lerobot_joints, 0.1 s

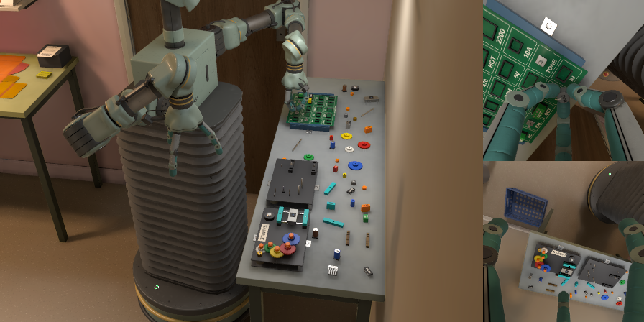R joints 170 77 -131 113 -135 164 53, 285 -444 321, 0 0 -100, 0 100 0, 142, tips 0 -82 147, 71 41 147, -71 41 147. L joints 96 64 -99 136 -123 101 -65, 347 270 71, 1 -2 -100, -28 -96 2, 12, tips 0 13 147, 12 -7 146, -12 -7 146. Torso joints 342. Base. Camera 905 -1489 1164, -33 74 -59, 92 38 -4
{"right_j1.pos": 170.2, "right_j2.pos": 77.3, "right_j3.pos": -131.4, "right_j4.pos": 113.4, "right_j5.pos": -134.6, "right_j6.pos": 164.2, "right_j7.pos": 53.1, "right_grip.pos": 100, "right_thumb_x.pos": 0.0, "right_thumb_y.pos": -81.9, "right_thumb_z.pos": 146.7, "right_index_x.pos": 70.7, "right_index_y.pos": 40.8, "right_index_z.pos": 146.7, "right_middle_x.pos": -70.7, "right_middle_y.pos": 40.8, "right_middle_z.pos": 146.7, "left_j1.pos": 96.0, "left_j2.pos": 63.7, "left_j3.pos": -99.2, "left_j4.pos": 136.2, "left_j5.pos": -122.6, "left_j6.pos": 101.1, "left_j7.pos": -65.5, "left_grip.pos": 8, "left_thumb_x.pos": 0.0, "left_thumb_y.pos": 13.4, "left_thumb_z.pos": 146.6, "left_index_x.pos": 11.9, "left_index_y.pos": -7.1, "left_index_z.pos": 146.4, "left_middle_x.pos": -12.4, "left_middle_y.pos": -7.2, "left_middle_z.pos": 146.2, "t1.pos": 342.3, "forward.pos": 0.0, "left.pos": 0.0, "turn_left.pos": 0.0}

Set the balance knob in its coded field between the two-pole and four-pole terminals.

{"right_j1.pos": 170.1, "right_j2.pos": 77.2, "right_j3.pos": -131.4, "right_j4.pos": 113.3, "right_j5.pos": -134.6, "right_j6.pos": 164.2, "right_j7.pos": 53.1, "right_grip.pos": 100, "right_thumb_x.pos": 0.0, "right_thumb_y.pos": -81.8, "right_thumb_z.pos": 146.7, "right_index_x.pos": 70.7, "right_index_y.pos": 40.8, "right_index_z.pos": 146.8, "right_middle_x.pos": -70.7, "right_middle_y.pos": 40.8, "right_middle_z.pos": 146.8, "left_j1.pos": 101.3, "left_j2.pos": 74.5, "left_j3.pos": -103.5, "left_j4.pos": 134.0, "left_j5.pos": -120.8, "left_j6.pos": 101.3, "left_j7.pos": -102.5, "left_grip.pos": 0, "left_thumb_x.pos": 0.0, "left_thumb_y.pos": 8.1, "left_thumb_z.pos": 144.3, "left_index_x.pos": 5.9, "left_index_y.pos": -3.6, "left_index_z.pos": 143.3, "left_middle_x.pos": -6.2, "left_middle_y.pos": -3.1, "left_middle_z.pos": 143.3, "t1.pos": 342.3, "forward.pos": 0.2, "left.pos": 0.0, "turn_left.pos": 0.0}
